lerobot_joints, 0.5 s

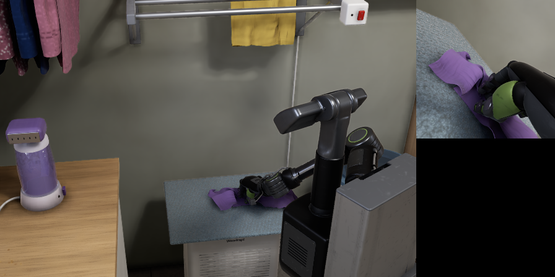R joints 117 59 34 115 -163 -46 107, 548 -191 41, 30 -3 -95, 94 -12 30, 13, tips 17 36 114, 26 65 113, 7 64 114, -12 46 64, -26 44 58. Torso joints 493. Camera -578 814 1149, 70 -52 -50, -60 -80 -1
{"j1.pos": 116.7, "j2.pos": 58.9, "j3.pos": 34.4, "j4.pos": 115.4, "j5.pos": -163.2, "j6.pos": -46.0, "j7.pos": 107.2, "grip.pos": 16, "thumb_x.pos": 16.6, "thumb_y.pos": 35.5, "thumb_z.pos": 113.6, "index_x.pos": 25.8, "index_y.pos": 65.3, "index_z.pos": 113.1, "middle_x.pos": 6.8, "middle_y.pos": 64.5, "middle_z.pos": 114.0, "ring_x.pos": -11.9, "ring_y.pos": 45.9, "ring_z.pos": 63.8, "little_x.pos": -25.6, "little_y.pos": 43.8, "little_z.pos": 57.7, "t1.pos": 493.2}

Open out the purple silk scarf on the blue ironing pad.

{"j1.pos": 98.4, "j2.pos": 67.7, "j3.pos": 55.0, "j4.pos": 114.6, "j5.pos": -164.1, "j6.pos": -48.5, "j7.pos": 95.6, "grip.pos": 15, "thumb_x.pos": 16.5, "thumb_y.pos": 35.7, "thumb_z.pos": 113.6, "index_x.pos": 26.6, "index_y.pos": 66.2, "index_z.pos": 113.0, "middle_x.pos": 6.9, "middle_y.pos": 64.6, "middle_z.pos": 114.0, "ring_x.pos": -11.9, "ring_y.pos": 45.9, "ring_z.pos": 63.9, "little_x.pos": -25.5, "little_y.pos": 43.8, "little_z.pos": 57.8, "t1.pos": 493.7}
